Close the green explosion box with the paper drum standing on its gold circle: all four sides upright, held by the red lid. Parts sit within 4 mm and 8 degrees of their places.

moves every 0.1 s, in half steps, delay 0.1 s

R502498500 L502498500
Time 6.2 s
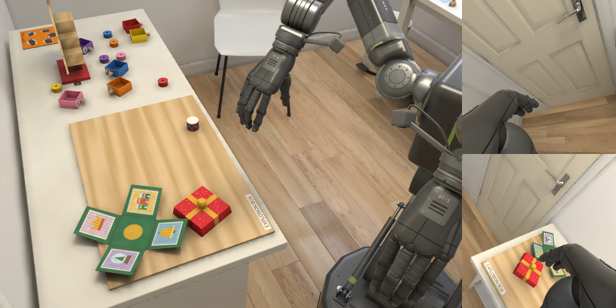C543 R521652447500600500434500425096t515488623i521606624m504606625r487607622l472604602e575604533 L562639343500600500566500575096t515512623i521394624m504394625r487393622l472396602e646612325

B503499496
B510497484
B519493468
R495500495 L495502495 B529490453
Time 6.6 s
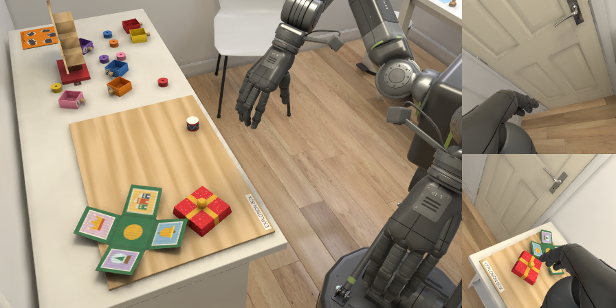C543 R520652451500600500430500428096t515488623i521606624m504606625r487607622l472604602e576604534 L555638346500600500570500572096t515512623i521394624m504394625r487393622l472396602e637612323

B536487441
B541484432
B543483428
B544483427
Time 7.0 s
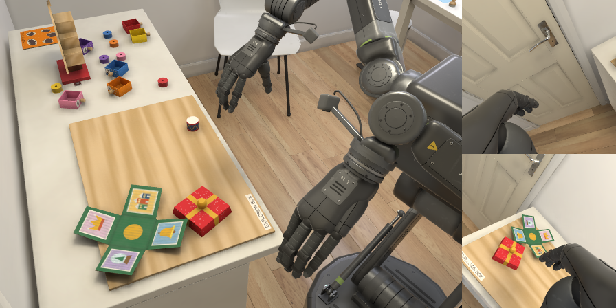C543 R507652466500600500418500443096t515488623i521606624m504606625r487607622l472604602e580604538 L522639357500600500582500557096t515512623i521394624m504394625r487393622l472396602e600612320

B541484431
B538485437
B531489450
B523492462
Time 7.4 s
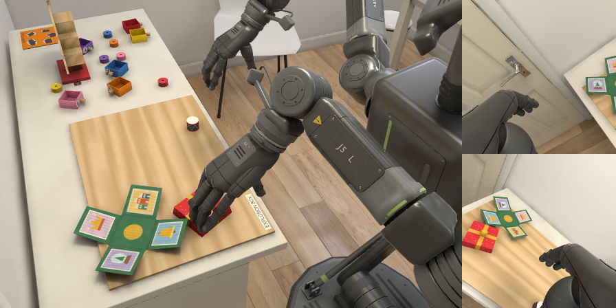C543 R499653484500600500409500459096t515488623i521606624m504606625r487607622l472604602e585604541 L494639374501600500591500541096t515512623i521394624m504394625r487393622l472396602e563612323

B513495478
hold
hold
hold
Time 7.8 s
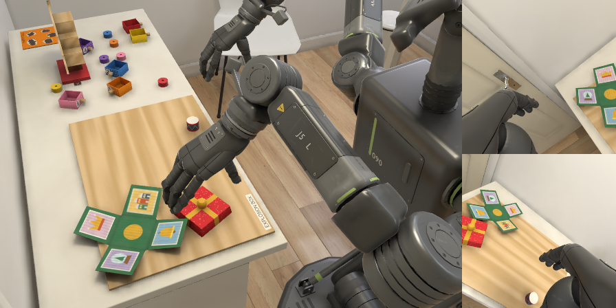C543 R499652489500600500407500462096t515488623i521606624m504606625r487607622l472604602e586604542 L489639378500600500593500538096t515512623i521394624m504394625r487393622l472396602e556612324

hold
hold
hold
hold
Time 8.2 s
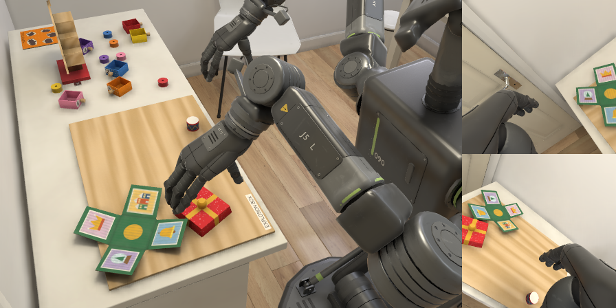C543 R499653488500600500407500462096t515488623i521606624m504606625r487607622l472604602e585604542 L489639378500600500593500538096t515512623i521394624m504394625r487393622l472396602e556612325

hold
E501500
E515501
E542504
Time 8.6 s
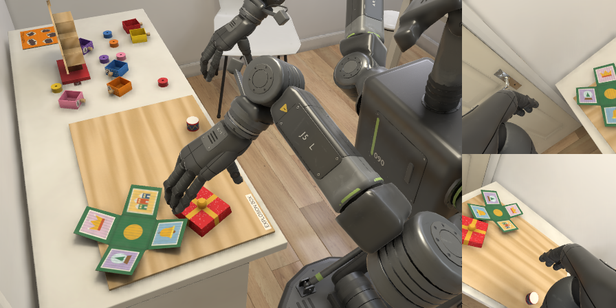C543 R499652488500600500407500462096t515488623i521606624m504606625r487607622l472604602e585604542 L489639378500600500593500538096t515512623i521394624m504394625r487393622l472396602e556612325

E574507
E597509
E598509
E578508
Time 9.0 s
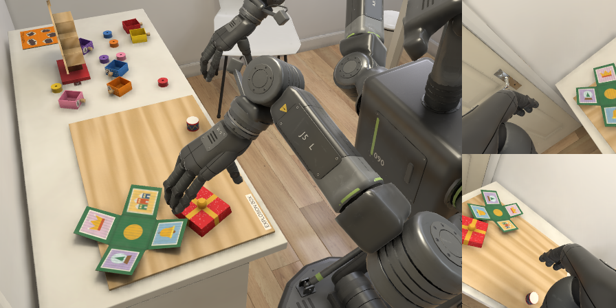C543 R499652488500600500407500462096t515488623i521606624m504606625r487607622l472604602e585604542 L489639378500600500593500538096t515512623i521394624m504394625r487393622l472396602e556612325

hold
hold
hold
hold
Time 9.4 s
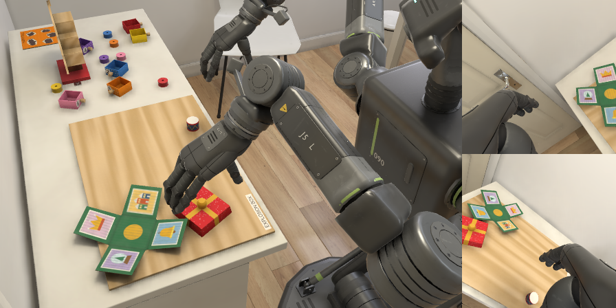C543 R499652488500600500407500462096t515488623i521606624m504606625r487607622l472604602e585604542 L489639378500600500593500538096t515512623i521394624m504394625r487393622l472396602e556612325

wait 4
R500502498
R498512496498498498500e487516511
R494522494496498496500e475532520
R489532491496496494500e464546526
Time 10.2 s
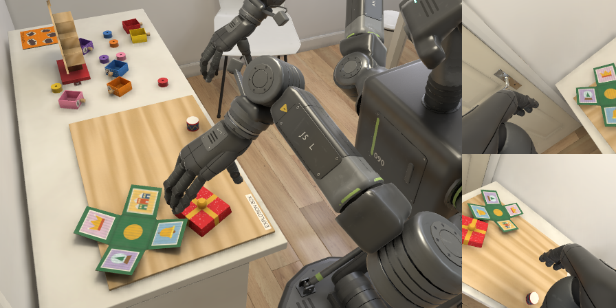C543 R498654488501600499408500462096t515488623i521606624m504606625r487607622l472604602e583607544 L489639378500600500593500538096t515512623i521394624m504394625r487393622l472396602e556612325

R487542485496496494500e454554527
R485550477496494494500e444564530
R482554467496492494500e429574526
R481558457496490494500e421580521
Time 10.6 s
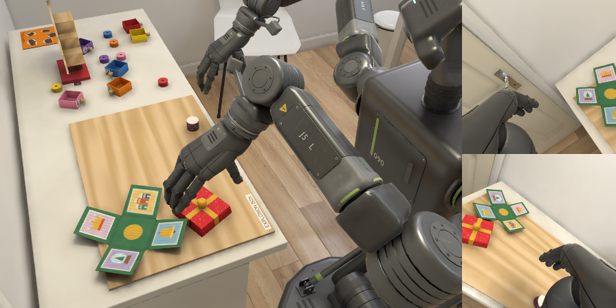C543 R496663485505600496409503459096t515488623i521606624m504606625r487607622l472604602e572619549 L489639378500600500593500538096t515512623i521394624m504394625r487393622l472396602e556612325

R479560445498488494500e413582513
R478558433500486496500e402584502
R479554423500486498500e399578490
R483548417502484502500e398572478
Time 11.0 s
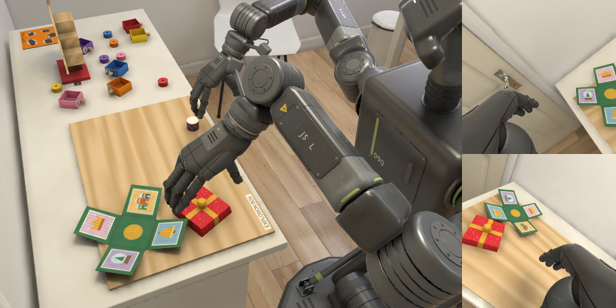C543 R491675474509599494413505451096t515488623i521606624m504606625r487607622l472604602e554635550 L489639378500600500593500538096t515512623i521394624m504394625r487393622l472396602e556612324

R486542411502484504500
R488534411502484506500
R493526412502486508500e413546455
R495518418505486510500e423536457
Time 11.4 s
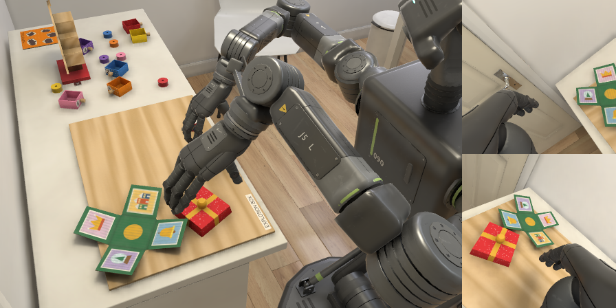C543 R488683457508600497419504442096t515488623i521606624m504606625r487607622l472604602e535647543 L489639378500600500593500538096t515512623i521394624m504394625r487393622l472396602e556612324

R499510426505488510500e433524456
R502508438502488508500e445520457
R503504452500492508500e462514468
R504502468500494506500e477508481
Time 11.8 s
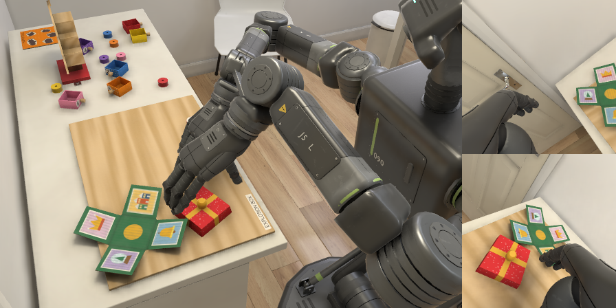C543 R487686444502600499423501436096t515488623i521606624m504606625r487607622l472604602e524651535 L489639378500600500593500538096t515512623i521394624m504394625r487393622l472396602e556612325

R503498482
hold
hold
hold
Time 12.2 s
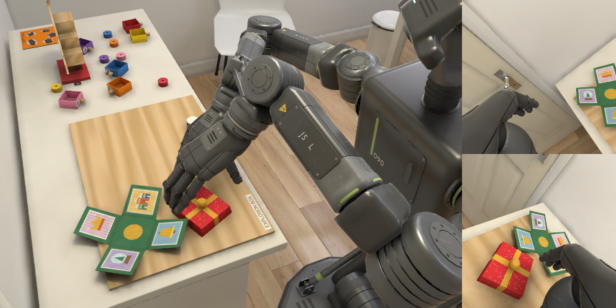C543 R487686441500600499424500434096t515488623i521606624m504606625r487607622l472604602e522651533 L489639378500600500593500538096t515512623i521394624m504394625r487393622l472396602e556612325

hold
hold
R504496500
R506494500
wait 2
R502498498
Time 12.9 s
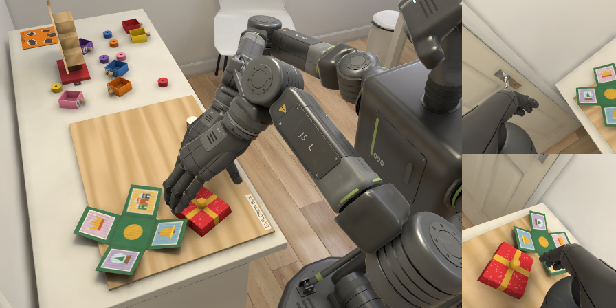C543 R488685441500600499424500434096t515488623i521606624m504606625r487607622l472604602e522651533 L489639378500600500593500538096t515512623i521394624m504394625r487393622l472396602e556612325

hold
R502498496t500502501i500498501m500498500r500498500l500499501
R499498478502496500500t500507501i500493501m500492500r500492500l500495503
R493498454502492500500t500511501i500489501m500488500r500488500l500492504
R488498437502488500500t500513500i500487500m500488500r500488500l501492504
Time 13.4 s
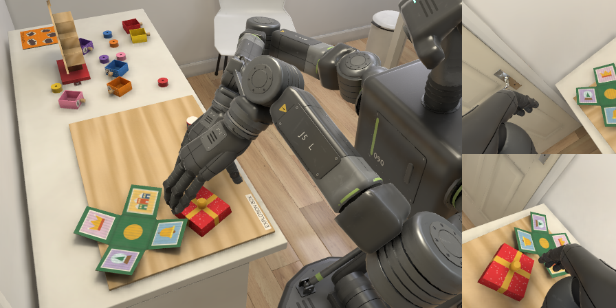C543 R487686437500600500426500433089t515495624i521598626m504599625r488599622l472600605e518652530 L489639378500600500593500538096t515512623i521394624m504394625r487393622l472396602e556612325

R486500433500488500500t500512500i500489500m500488500r500488500l501492504
R488504443500488502500t500512500i500489500m500488500r500488500l500493503
R493510456500492502500t500514500i500488500m500488500r500488500l500491502
R499508476t500506500i500493500r500493500l500491501
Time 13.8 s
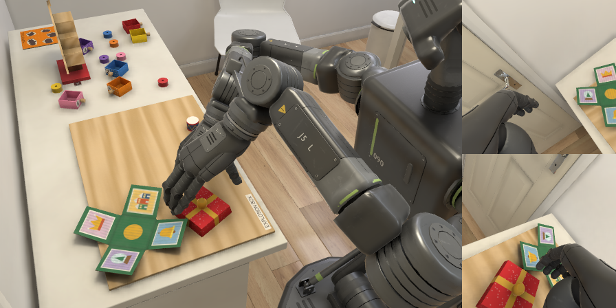C543 R484687426500600501431501427058t515510624i521583626m504584625r488584622l472590609e510656520 L489639378500600500593500538096t515512623i521394624m504394625r487393622l472396602e556612325

R501504490500498500500t500510500m500498500r500495500l500492500
Rt500499500i500499500m500499500r500499500l500499500
Rt500503500i500496500m500496500r500496500l500497500
Rt501510498i500492499m500495499r500497500l500496500
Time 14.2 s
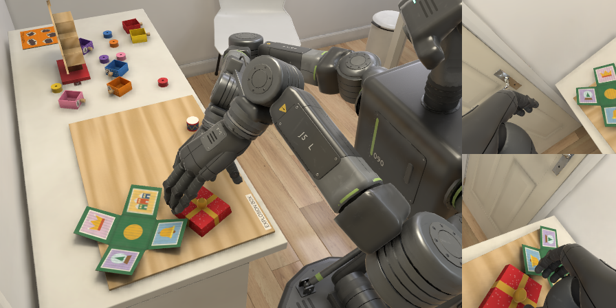C543 R484688425500600501432501427049t515515624i521579625m504580625r488579622l472583609e510656519 L489639378500600500593500538096t515512623i521394624m504394625r487393622l472396602e556612325

Rt500501500i500498500m500498500r500498500l500498500
R502508498t500506500i500496500m500498500l500498500
R500528500t499496501i500502501m500500501
R500546500498500500500i500501500
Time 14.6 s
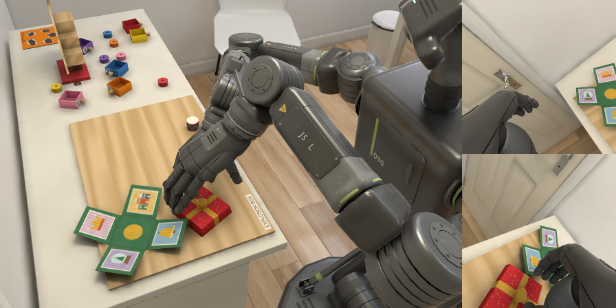C543 R484690425500600501432501427039t515521624i521574625m504576625r488577622l472579609e510657519 L489639378500600500593500538096t515512623i521394624m504394625r487393622l472396602e556612325

R500552500
R500548498
R502540498t500499500
R502532498
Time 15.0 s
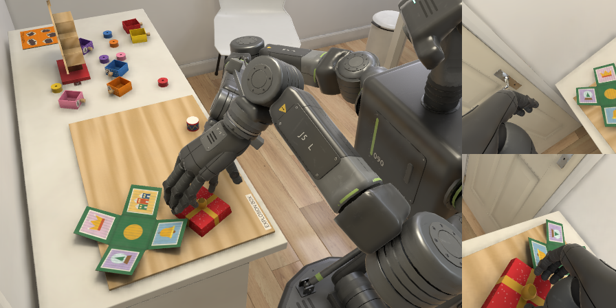C543 R483700425500600500432500427043t515518624i521576625m504577626r488577622l472579609e512661520 L489639378500600500593500538096t515512623i521394624m504394625r487393622l472396602e556612325

R504526500
R502518500
hold
hold
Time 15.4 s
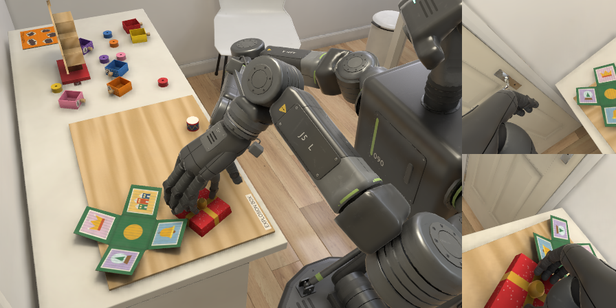C543 R483704425500600500432500427044t515517624i521576625m504577626r488577622l472579609e513663521 L489639378500600500593500538096t515512623i521394624m504394625r487393622l472396602e556612325

hold
Rt500503500i500498500m500497500r500498500l500498500
Rt500508500i500492500m500491500r500492500l500493500
Rt500512500i500488500m500487500r500488500l500488500
Rt500512500i500488500m500487499r500488500l500488500
Rt500509500i500495500m500494499r500494500l500495500
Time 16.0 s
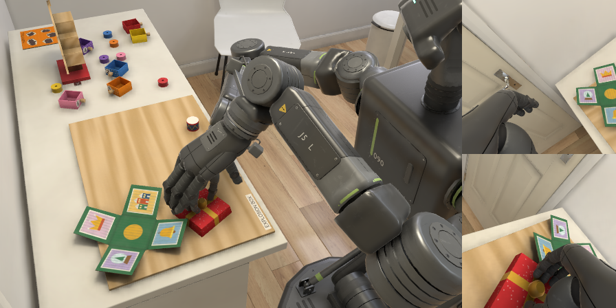C543 R483704425500600500432500427025t515526625i521567625m504566626r488568622l472570609e513663521 L489639378500600500593500538096t515512623i521394624m504394625r487393622l472396602e556612325

Rt500504500i500495500m500496500r500495500l500495500
Rt501504498i500497499m500498499r500494500l500494500
Rt501510496i500494498m500496498
Rt502516494i500492497m500495497
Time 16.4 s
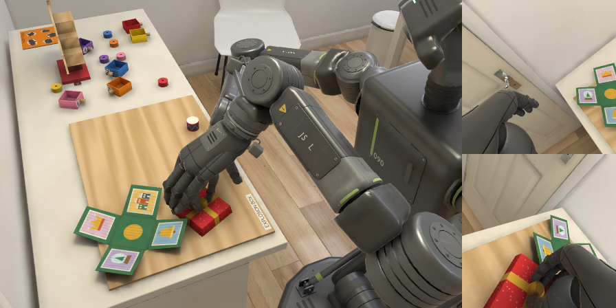C543 R483704425500600500432500427018t515529625i521563626m504563626r488560622l472562609e513663521 L489639378500600500593500538096t515512623i521394624m504394625r487393622l472396602e556612325

R508490502t501513496i499494498m500496498
R516480503t500510498m500496499r500499500l500499500
R514466507500498502500t500509498
R509456509500496500500
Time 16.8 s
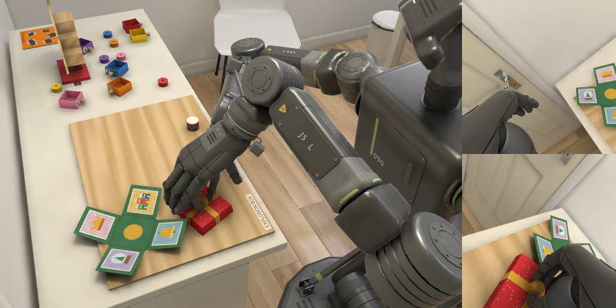C543 R485702425500600500432500427017t515531624i521563625m504563625r488558622l472560609e513661521 L489639378500600500593500538096t515512623i521394624m504394625r487393622l472396602e556612325

R495450516500492500500e505470514
R483450521500490500500
R468460532500484500500
R453472543500478500500
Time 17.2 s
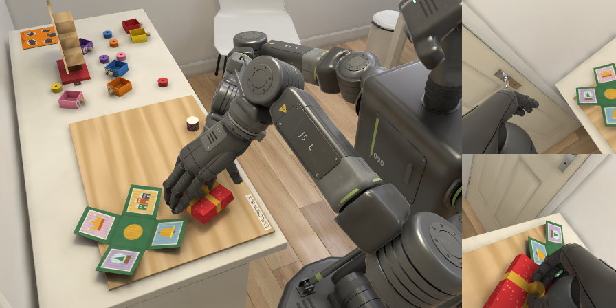C543 R483693429500600500436500423017t515531624i520563625m504563625r488557622l472559609e514656525 L489639378500600500593500538096t515512623i521394624m504394625r487393622l472396602e556612325

R441482552500476500500
R433486556500476500500t500512497i500493498m501495498
R433490558500478500500t500513496i500492498
R435492558500478502500t501515495i500491497m501494498
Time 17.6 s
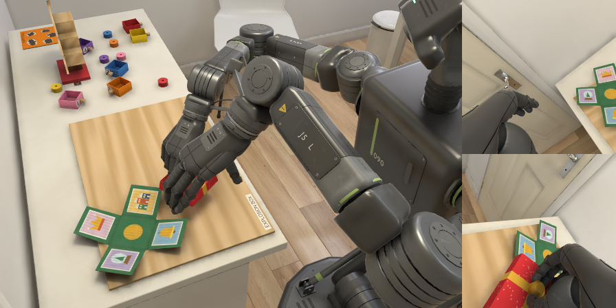C543 R471690439500600500449500414017t515531624i521563625m504563625r488557622l472559609e518654529 L489639378500600500593500538096t515512623i521394624m504394625r487393622l472396602e556612325

R439496558500478502500
R443502556500478502500 L502500500
R449506551502480500500 L501520510500506498500
R453510549502482500500 L497546520502512496500
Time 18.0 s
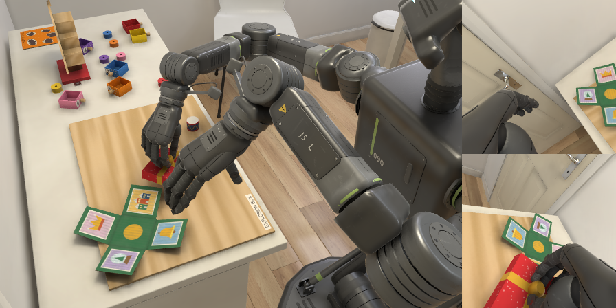C543 R459690450500600499462499407016t515531624i521563625m504563626r488557622l472559609e518655529 L489639378500600500593500538096t515512623i521394624m504394625r487393622l472396602e556613325

R457512545502484502500 L494572532502518492500
R461514543500484502500 L492586539503522490500
R466514538500484502500t501511497i500492498 L493598547503526488500
R470516536500484500500t500509498i500494499m500495498 L491602549503530488500e473552516
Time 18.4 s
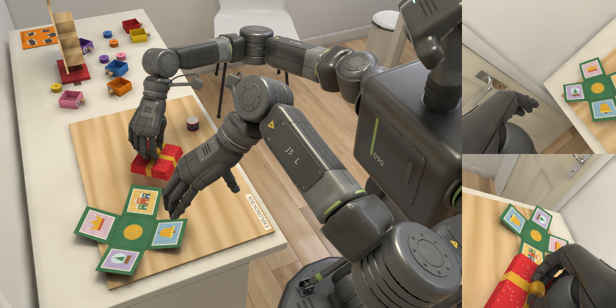C543 R450693459500600500473500404016t515531624i521563625m504563626r488557622l472559609e516656527 L487654385506600501596494526096t515512623i521394624m504394625r487393622l472396602e551622326

R476520530500484500500 L491606551503532486500
R480522525500484500500i499494498 L489604549503534486500
R485524519502488502500t501510497e491504489 L491602547505534486500
R489524513e494502492 L491594545505532488500
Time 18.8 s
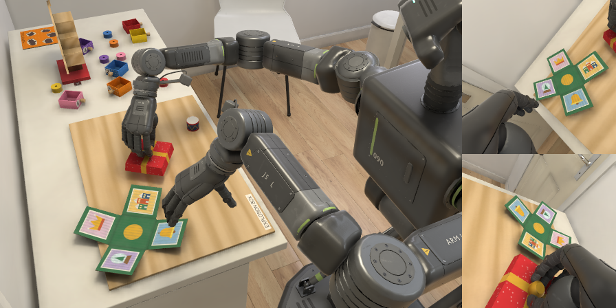C543 R445697465500600499483499401017t514530624i521562625m504563625r488557622l472559609e514658524 L485674395516599500599484504096t515512623i521394624m504394625r487393622l472396602e546633330

R494522506 L492584539503528488500
R498520504500498500500 L494572534503524490500
R500518502 L496558528504520494500
R502514502500498500500 L497546520502516496500
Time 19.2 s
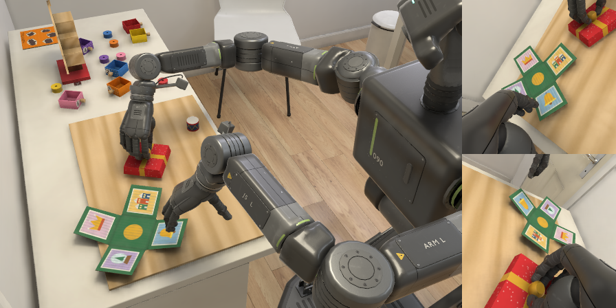C543 R444702467500600500485500401017t515531624i521562625m504563625r488557622l472559609e514659523 L483690402524597499596476485096t515512623i521394624m504394625r487393622l472396602e543643335

L499526512
L502510504500504498500
hold
R502498498
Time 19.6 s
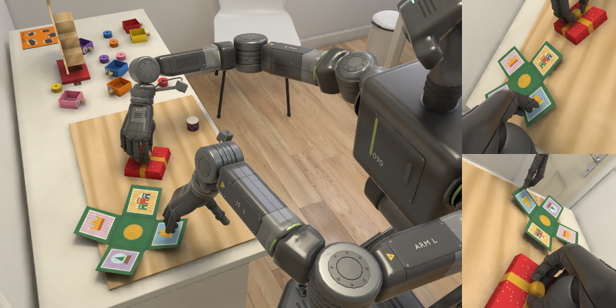C543 R444704467500600500486500401017t515530624i521562625m504563625r488557622l472559609e514659523 L483696404526596498594474480096t515512623i521394624m504394625r487393622l472396602e542645337

hold
hold
hold
L504494498
hold
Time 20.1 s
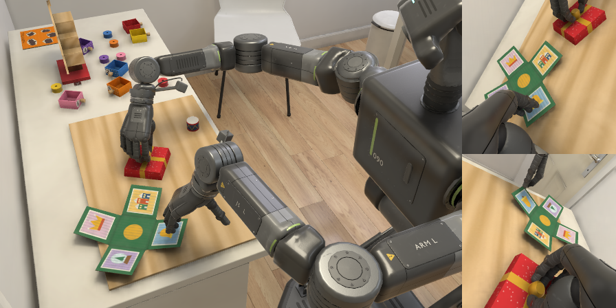C543 R443704467500600500486500401017t515530624i521562625m504563625r488557622l472559609e514659523 L483695404526596498594474480096t515512623i521394624m504394625r487393622l472396602e542645337

hold
hold
R502496500t501508498i500496499m500496499
R502494500t500503499i500498499m500499499
R502492500t500499500i500501500m500501500
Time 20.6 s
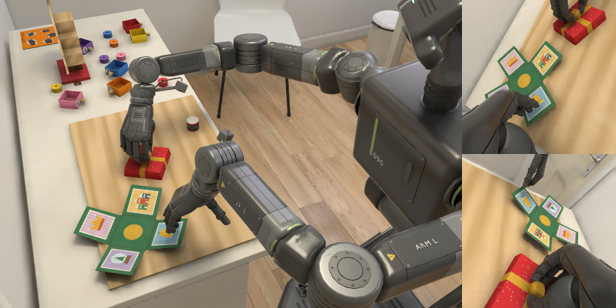C543 R443704467500600500486500401017t515530624i521562625m504563625r488557622l472559609e514659523 L483695404526596498594474480096t515512623i521394624m504394625r487393622l472396602e542645336

R504488498t500499500i500501500r500502500l500502500
R504480498t500498500i500502500m500502500r500503500l500503500
R506472498498500500500t500498500i500502500m500503500r500504500l500504500
R508462498496500500500t500495500i500505500m500506500r500506500l500506500
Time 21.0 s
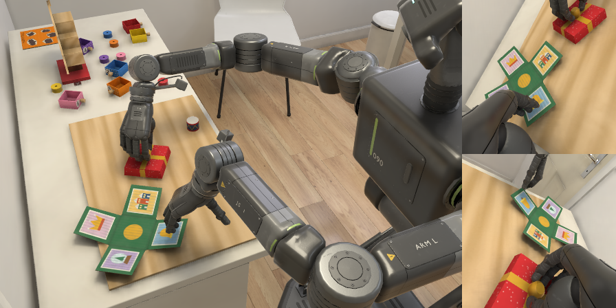C543 R444701467500600500486500401022t515528624i521565625m504565625r488560622l472562609e514658523 L483695404526596498594474480096t515512623i521394624m504394625r487393622l472396602e542645336

R512458493494500500500t500490500i500510500m500510500r500512500l498515500
R523462487486500503500i500510500m500510500l499515500
R539470480478500503500r500511500l501511500
R552478471474500504500r500507500
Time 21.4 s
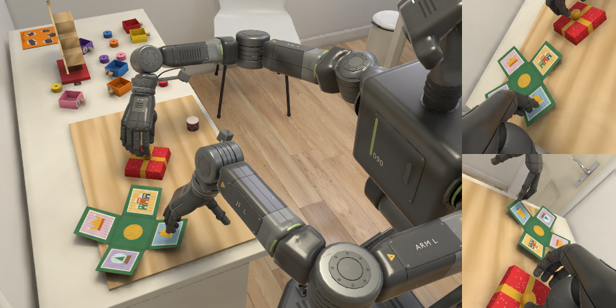C543 R447695464499600491486491401042t514519624i521575625m504576625r488572622l471578610e517657527 L483695404526596498594474480096t515512623i521394624m504394625r487393622l472396602e542645336

R558480466474500504500
R566488460472500504500i500501500
R568496460468500504500
R566504460468500504500
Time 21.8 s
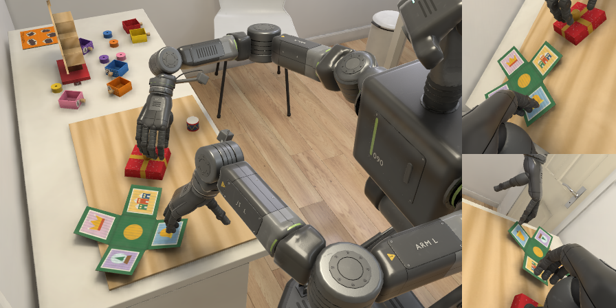C543 R459692456496596473487472405044t514518624i521576625m504577625r488577622l472579610e525657535 L483695404526596498594474480096t515512623i521394624m504394625r487393622l472396602e542645336

R558510466470500504500
R548514471476500503500
R539516478480500501500
R523508487
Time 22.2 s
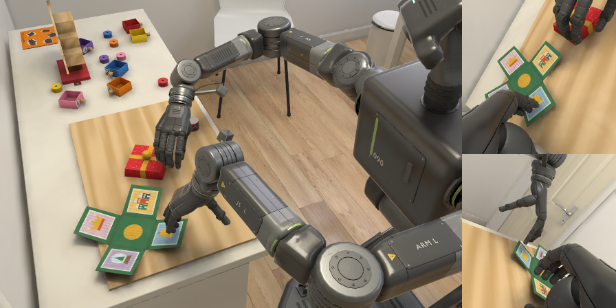C543 R468695450494590457487456411044t514518624i521576625m504577625r488577622l472579610e532655540 L483695404526596498594474480096t515512623i521394624m504394625r487393622l472396602e542645337

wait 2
R502498498
hold
Lt505497501i500497499m500499500
Lt534476501i501487494m500492499r500497499
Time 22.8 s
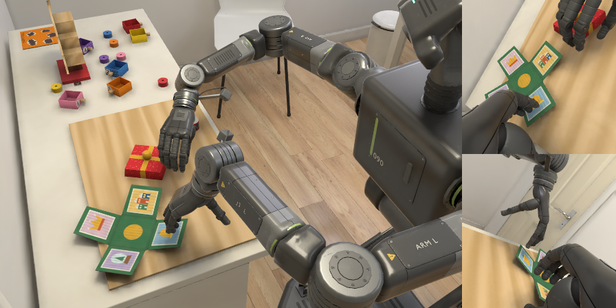C543 R470695449494589455487455412044t514518624i521576625m504577625r488577622l472579610e532655540 L483695404526596498594474480096t516511623i521394624m504394625r487393622l472396602e542645337

Lt557446489i503478488m500478495r499488496l498496497
Lt553420469i505468477m500465486r497476488l494493495
Lt516412454i505474479m500468484r496473484l491487489
Lt485433461i503485486m500480486r497481487l490484486
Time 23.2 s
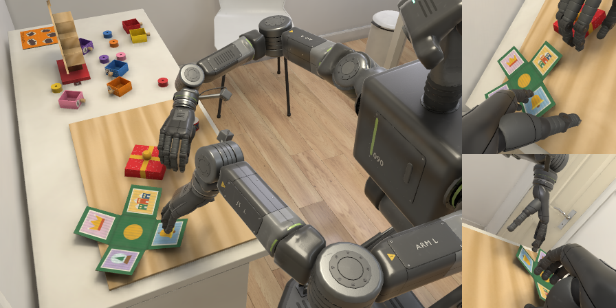C543 R470695449494589455487455412044t514518624i521576625m504577625r488577622l472579610e532655540 L483695404526596498594474480058t580433596i526362604m504359614r485371611l467391599e542645337

Lm501490491r498488490l494489489
Lt488488493i500497496m501493493r499491491
Lt492496498i500498497l499497496
L496510500i500499498m500497497l498495494
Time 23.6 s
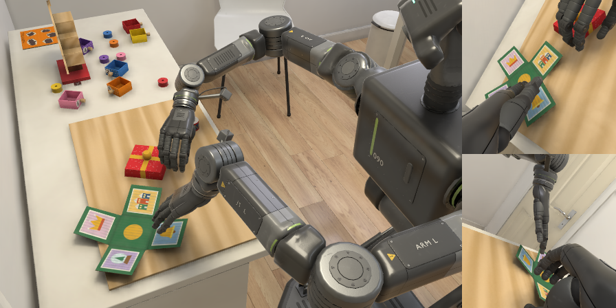C543 R469695449494589455487455412044t514518624i521576625m504577625r488577622l472579610e532655540 L483695404526596498594474480031t559398575i527357597m505347603r483356599l462382591e542645337

L486532501
L478548503500498500500e493522520
R502498500 L476552503t500499500e493524522
L480544501l500501500e495520518
